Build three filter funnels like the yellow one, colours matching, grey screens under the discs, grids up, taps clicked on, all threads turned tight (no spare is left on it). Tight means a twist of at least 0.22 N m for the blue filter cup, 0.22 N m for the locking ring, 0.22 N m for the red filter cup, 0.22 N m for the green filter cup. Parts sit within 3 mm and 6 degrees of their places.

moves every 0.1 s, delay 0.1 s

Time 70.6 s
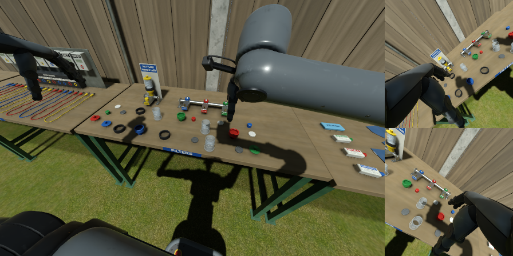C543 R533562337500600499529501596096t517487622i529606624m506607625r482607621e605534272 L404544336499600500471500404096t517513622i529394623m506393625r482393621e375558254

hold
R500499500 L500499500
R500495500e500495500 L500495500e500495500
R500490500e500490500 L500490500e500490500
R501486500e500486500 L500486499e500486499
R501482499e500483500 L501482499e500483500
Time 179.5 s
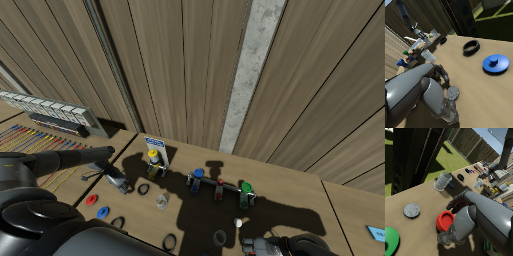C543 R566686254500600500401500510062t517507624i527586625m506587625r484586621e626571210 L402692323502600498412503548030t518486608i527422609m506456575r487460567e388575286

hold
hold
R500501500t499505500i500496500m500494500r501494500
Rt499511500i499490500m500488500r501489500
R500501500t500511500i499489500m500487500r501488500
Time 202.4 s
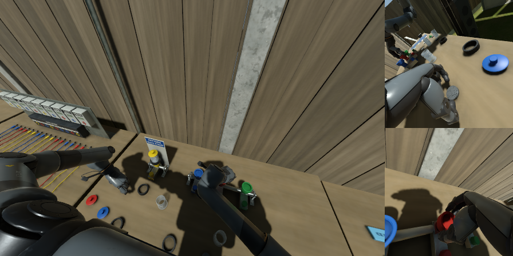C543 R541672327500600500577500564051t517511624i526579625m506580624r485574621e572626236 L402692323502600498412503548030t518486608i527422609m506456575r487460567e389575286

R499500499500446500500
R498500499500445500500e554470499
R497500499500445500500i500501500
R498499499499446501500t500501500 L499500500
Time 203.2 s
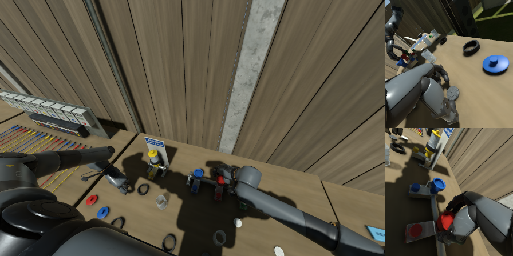C543 R539673326501600500438501578058t517510624i527584625m506584624r484584621e610597245 L402692324502600499412503548030t518486608i527422609m506456575r487460567e388576286

R501499499500465501500
R502499500500466500500e494468533 L500500500
R502499500499465500500
R500499499499464500500
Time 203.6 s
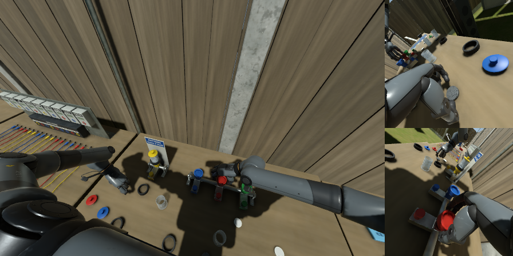C543 R541673326501600500407501536057t517510624i527584625m506584624r484584621e612579260 L402692323502600498412503548030t518486608i527422609m506456575r487460567e388576286

R499498499500459501500
R500499499500452500500
R500499500499448500500
R500499500499447500500e460502532
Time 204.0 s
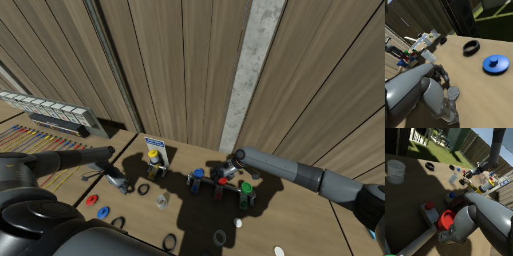C543 R541673326501600501403501477057t517510624i527584625m506584624r484584621e603582269 L402692324502600499412503548030t518486608i527422609m506456575r487460567e388575286

R499499501500447500500
R500499501500447499500
R500500500500447499500e459497522
R500500500500447499500
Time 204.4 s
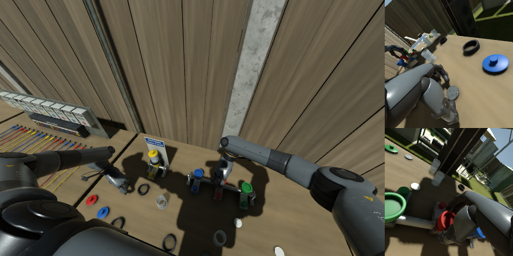C543 R541672326500600500447500415057t517510624i527584625m506584624r484584621e586583280 L402692323502600498412503548030t518486608i527422609m506456575r487460567e388575286

R501499501500447499500
R500500501500447499500e477493510
R500500502500447499500
R500500501500448500500
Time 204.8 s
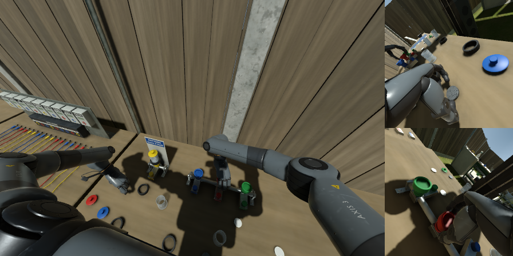C543 R541672326500600500521500402057t517510624i527584625m506584624r484584621e574581287 L402692324502600498412503548030t518486608i527422609m506456575r487460567e388576286

R500500500500465500500
R500500500500486500500
hold
hold
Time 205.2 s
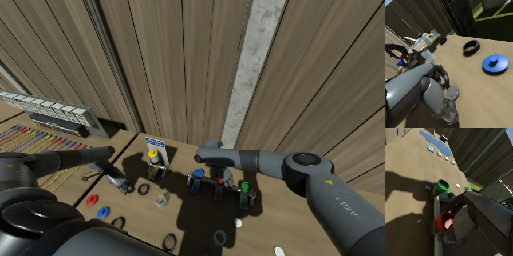C543 R541672327500600500567500426057t517510624i527584625m506584624r484584621e572579288 L402692324502600499412503548030t518486608i527422609m506456575r487460567e388576286

Rt500501500i500498500m500499500r500498500
R500500500501502500500t500507500i499493500m500493500r501493500
R500500499501503500500i499493500m500492500r501493500
R500500499500503500500t500504500i500498500m500499500
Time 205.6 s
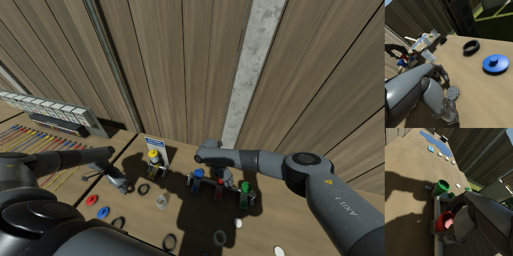C543 R541672327500600500566500425054t517511624i527581625m506582624r484581621e572579288 L402692324502600498412503548030t518486608i527422609m506456575r487460567e388576286

R501500500499503500500t501509499i500497500m500499500r500497500
R500500500500507500500t501516498i500494499m500498499
R501500499500525500500e501502499
R501500498500544500500t502516498i499491499m500494499r500496500
